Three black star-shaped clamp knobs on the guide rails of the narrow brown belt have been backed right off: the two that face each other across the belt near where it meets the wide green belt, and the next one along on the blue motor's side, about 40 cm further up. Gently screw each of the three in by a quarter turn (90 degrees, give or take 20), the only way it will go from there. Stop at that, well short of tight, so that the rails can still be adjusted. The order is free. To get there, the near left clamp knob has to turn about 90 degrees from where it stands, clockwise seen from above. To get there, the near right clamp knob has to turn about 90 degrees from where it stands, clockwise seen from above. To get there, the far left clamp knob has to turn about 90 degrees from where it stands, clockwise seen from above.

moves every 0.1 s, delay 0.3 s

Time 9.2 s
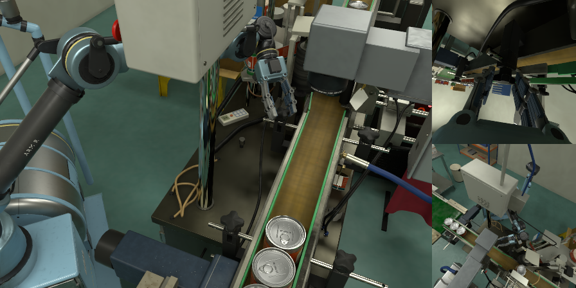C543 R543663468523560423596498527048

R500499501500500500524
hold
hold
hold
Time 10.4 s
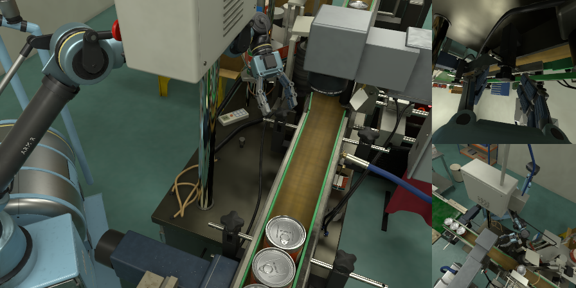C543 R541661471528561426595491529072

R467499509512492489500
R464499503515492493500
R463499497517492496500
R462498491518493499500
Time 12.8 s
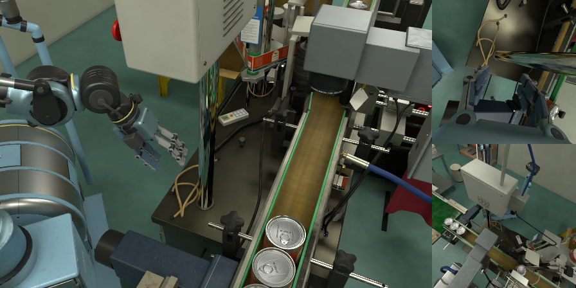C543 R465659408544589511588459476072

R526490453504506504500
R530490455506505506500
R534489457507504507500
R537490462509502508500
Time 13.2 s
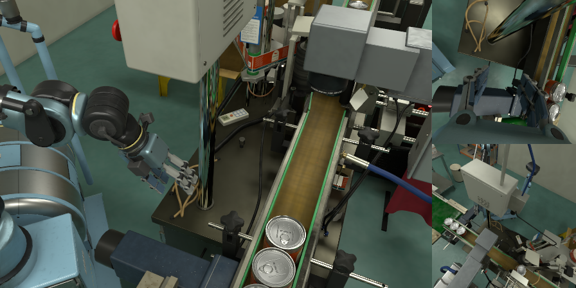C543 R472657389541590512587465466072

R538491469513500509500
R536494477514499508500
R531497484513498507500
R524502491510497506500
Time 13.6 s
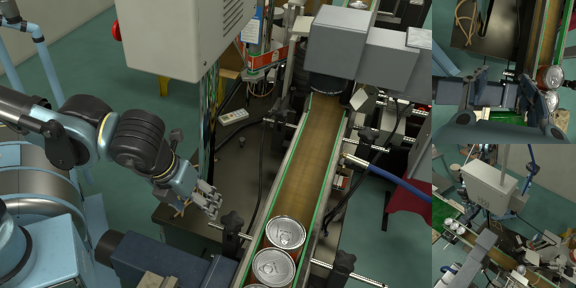C543 R487653371532592524589480458072

R519506497508497504500
R511505501505499502500
R504502501
hold
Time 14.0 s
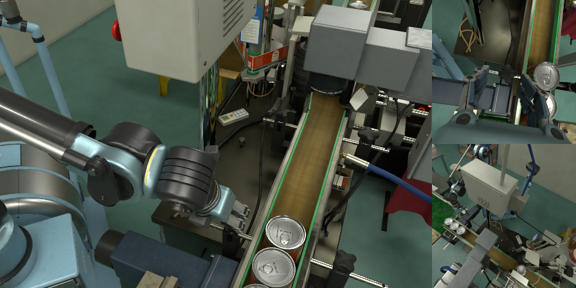C543 R499653364521589541591497459072

hold
hold
hold
R500499502
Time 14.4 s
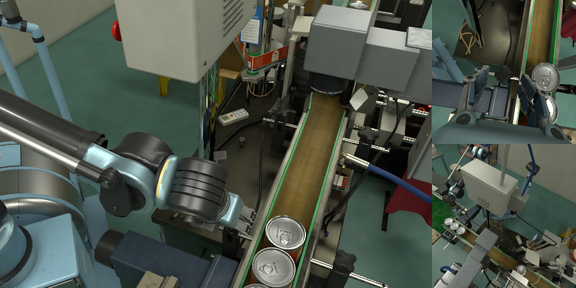C543 R501654364520587544591500460072

R500498503
hold
hold
R502506502
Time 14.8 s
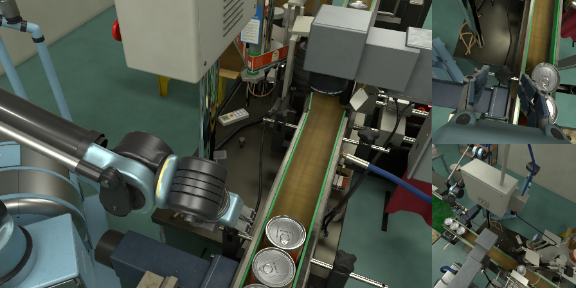C543 R501654364520587544591500460072

R504514504
R505517505
R504517506
R503513506
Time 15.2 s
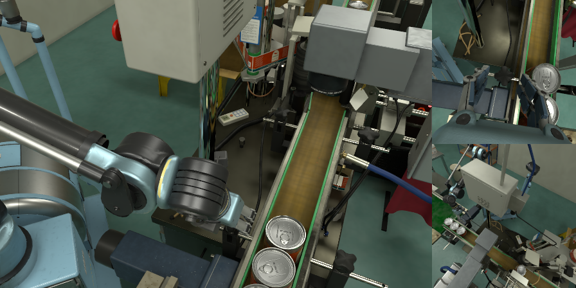C543 R502657365520587544591500460072

R502508505
R501504503
hold
R500499501
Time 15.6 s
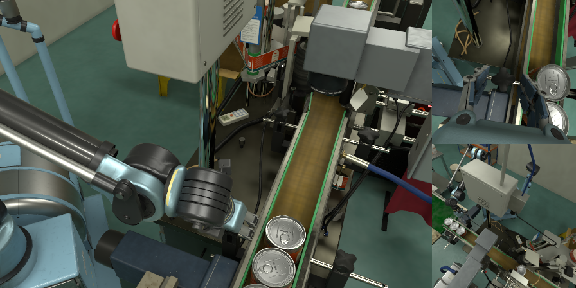C543 R504663367520587544591500460072

R500499501500500501471
hold
hold
hold
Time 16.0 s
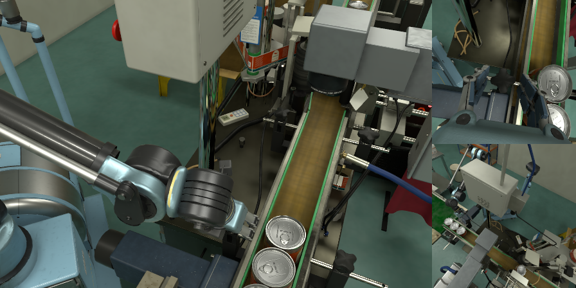C543 R504663368520587544591500460072

hold
hold
hold
R501499500500504499500
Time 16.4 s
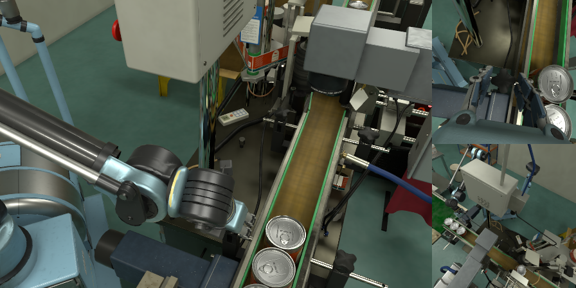C543 R504663368519588545592501460055

R501499500500509499500
R501499500499513499500
R501499500499517499500
R501499500499519499500
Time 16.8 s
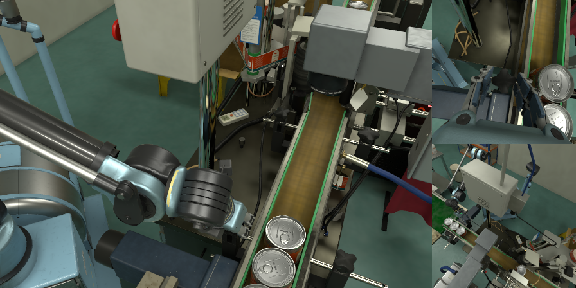C543 R503663368520587544590501456055

R501499500499519499500
R502499500499520499500
R502499500499520500500
R502499500499520499500
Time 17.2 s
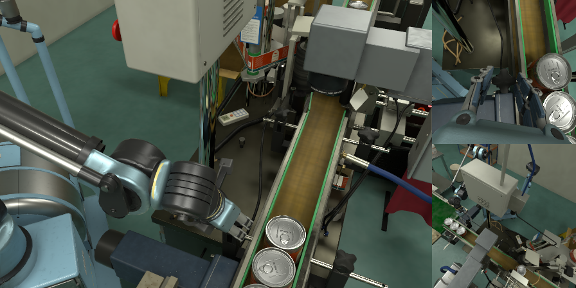C543 R503663368532588537575501433055

R502499500499520499500
R502499500499520499500
R502499500499520499500
R502499499499520499500
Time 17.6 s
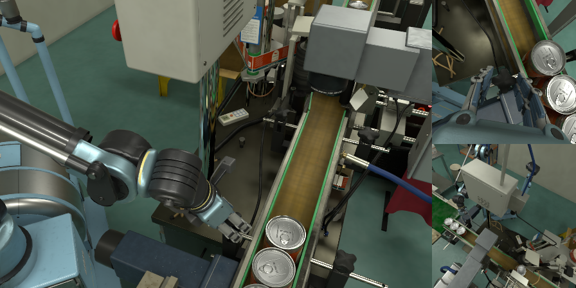C543 R503663368539588527555501417055

R502499499499520499500
R502499499499520499500
R502499499499520499500
R502499499499520499500
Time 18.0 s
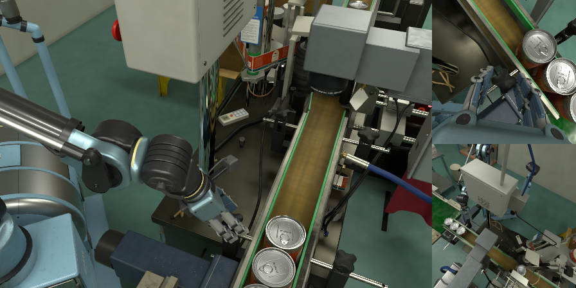C543 R503663369546588513526501403055

R503499499499520499500
R503499498499520499500
R503499498499519499500
R503499498499519499500
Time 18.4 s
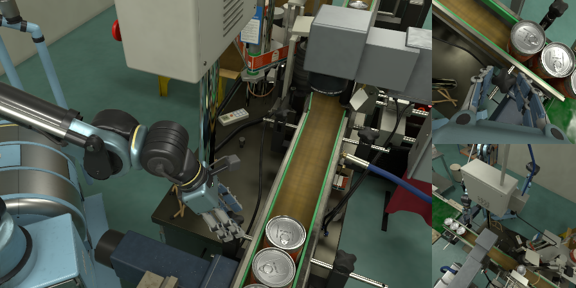C543 R503663369548588501500501400055

R503499498499518500500
R503499498499515500500
R503499497499512500500
hold
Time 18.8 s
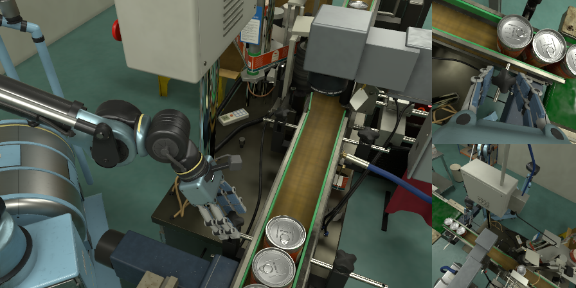C543 R503663369546588488473501404055

hold
R502499497498501499500
hold
hold
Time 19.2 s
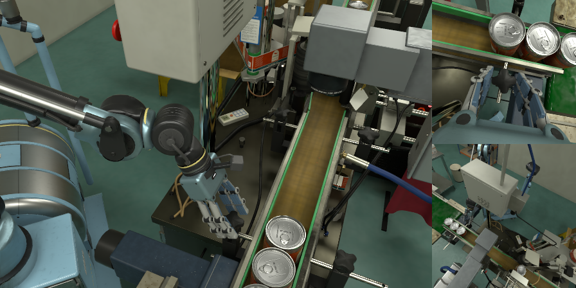C543 R503663369544588483461501408055

R500499501500500500500
hold
hold
hold
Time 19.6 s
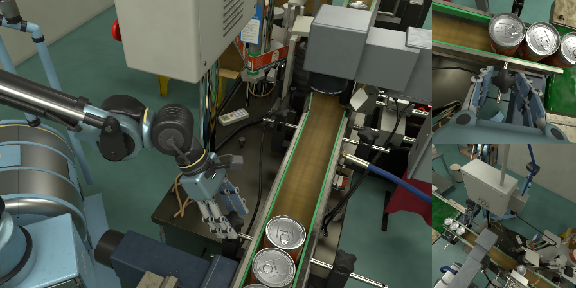C543 R503663369544588482461501408055

hold
hold
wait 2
R499499501500500500517
hold
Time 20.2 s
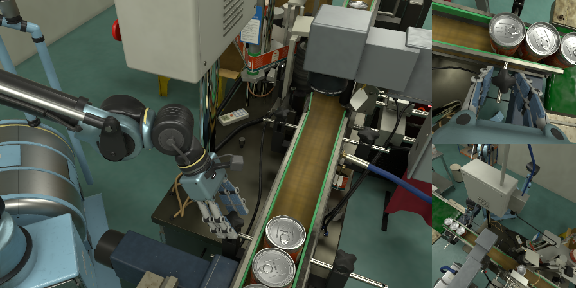C543 R503663369544588482461501408055

hold
hold
hold
R499496501500501499500
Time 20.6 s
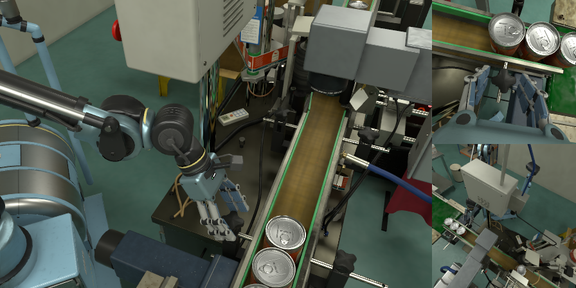C543 R503663369544588483461501408072

R497491500500501498500
R497485499503501496500
R501480497507500493500
R509477488507498493500
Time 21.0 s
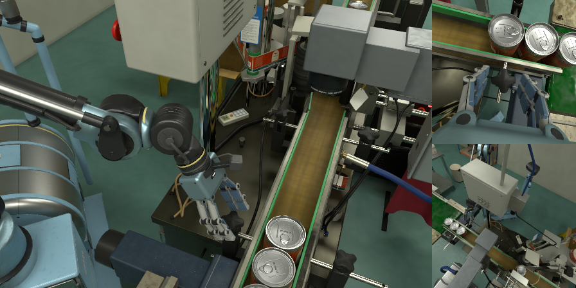C543 R502661369545587482460502408072

R518475476505496495500
R529479471501491500500
R536486472496485506500
R542493478492481508500
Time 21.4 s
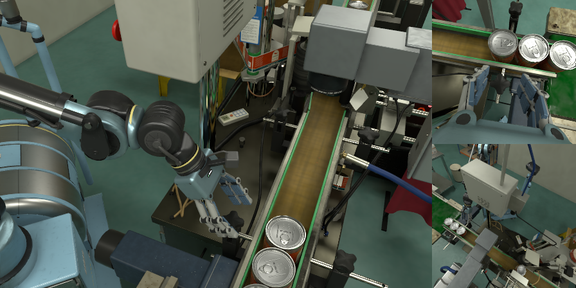C543 R506652363553585492463514408072

R547498486491478506500
R546499489491477504500
R540499487490477503500
R535498484490476502500
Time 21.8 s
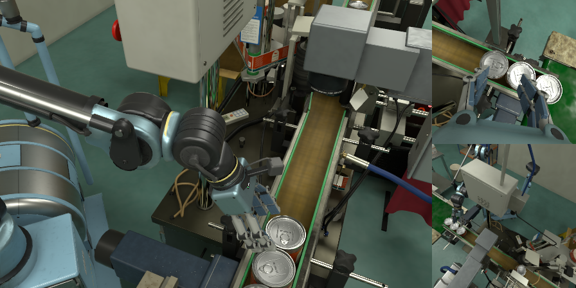C543 R521648354546589497485505401072

R533498483491474502500
R532498484494472502500
R530499486496472501500
R526501488500473501500
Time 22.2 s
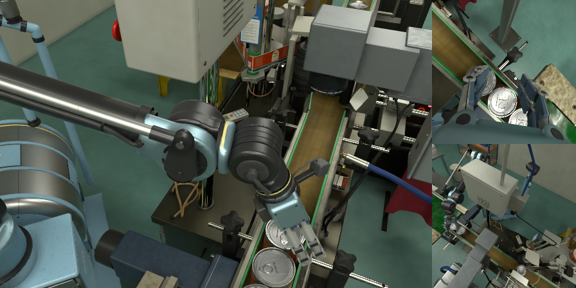C543 R540648346541591502526490404072

R522503492504475503500
R517505494506478503500
R512506498506483503500
R508508500505488502500
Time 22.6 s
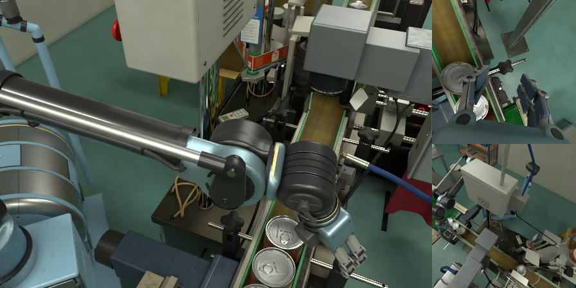C543 R552649341534592517563491423072

R507510502504491501500
R505508503503494501500
R502503502
hold
